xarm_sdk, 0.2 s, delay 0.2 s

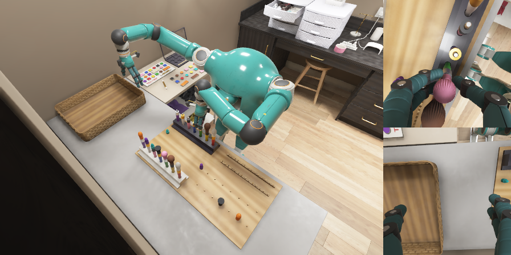R 416 -460 266, 0 0 -100, 0 100 0, 126, tips 0 -75 146, 12 74 147, -12 74 147. L 337 -22 145, 5 0 -100, -95 -30 -4, 16, tips 0 17 145, 12 -14 146, -12 -17 146. Base. Camera 881 430 955, -47 -45 -76, -67 74 -2
right.set_servo_cartesian([415.7, -460.1, 265.8, -179.8, -0.1, 179.8])
right.set_gripper_position(850)
right.move_thumb(0.0, -74.9, 145.6)
right.move_index(11.5, 73.7, 146.7)
right.move_middle(-11.5, 73.7, 146.7)
left.set_servo_cartesian([337.4, -22.3, 145.3, -177.5, -0.9, -72.7])
left.set_gripper_position(109)
left.move_thumb(0.0, 17.4, 144.9)
left.move_index(11.5, -14.3, 145.9)
left.move_middle(-11.5, -17.3, 146.0)
base.move(0.0, 0.0, 0.0)

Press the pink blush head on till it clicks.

right.set_servo_cartesian([415.6, -459.6, 265.9, -179.8, -0.1, 179.8])
right.move_index(11.5, 73.6, 146.8)
right.move_middle(-11.5, 73.6, 146.8)
left.set_servo_cartesian([338.6, -24.6, 110.7, -179.1, -0.1, -83.8])
left.set_gripper_position(283)
left.move_thumb(0.0, 29.4, 145.1)
left.move_index(11.5, -29.3, 146.0)
left.move_middle(-11.5, -29.3, 146.0)
